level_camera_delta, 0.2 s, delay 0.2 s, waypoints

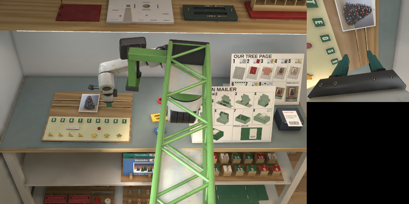R -194 1324 1384, -1 92 40, -3 -40 92, 56. Base. Camera 2225, 2 69 72, 100 -3 0

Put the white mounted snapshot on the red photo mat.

R386502489529501501500 B500500500
